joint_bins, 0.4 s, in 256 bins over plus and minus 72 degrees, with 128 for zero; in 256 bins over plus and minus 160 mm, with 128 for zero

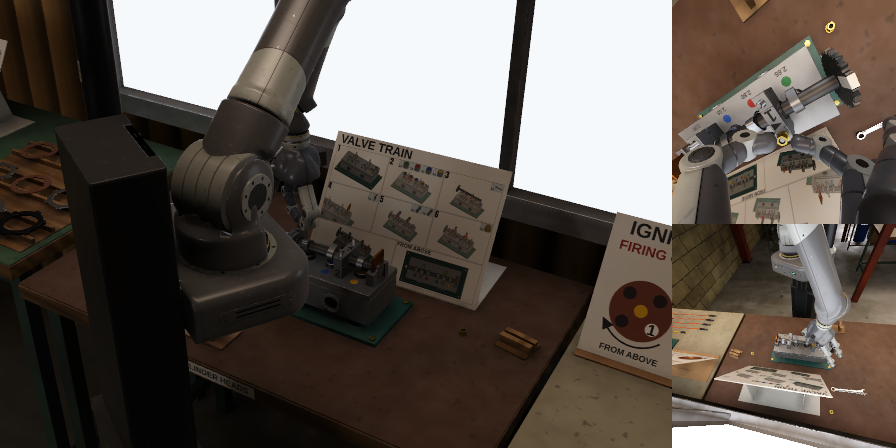R joints -28 46 30 110 -52 47 -13, 362 377 160, -1 -10 -99, 8 99 -10, 16, tips 0 -21 158, 30 124 158, 0 18 160, -30 124 157. Torso joints 932. Base. Camera -316 -1042 1078, 41 76 -51, 88 -47 0

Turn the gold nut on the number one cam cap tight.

128 128 128 128 127 128 124 16 128 133 128 128 128 128 128 124 128 128 128 128 128 128 128 128
